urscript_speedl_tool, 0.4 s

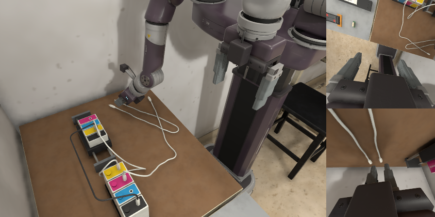R -165 605 696, -60 74 30, -47 -1 -88, 20. L 160 289 374, 0 100 0, -62 0 78, 94. Camera 662, 1 68 73, 100 -1 0

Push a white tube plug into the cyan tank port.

speedl(in_tool([-0.010, -0.001, 0.038, 0.00, 0.00, 0.00]), a=5) # right
rq_move(200) # right
speedl(in_tool([0.000, 0.000, 0.000, 0.00, 0.00, 0.00]), a=5) # left
rq_move(0) # left
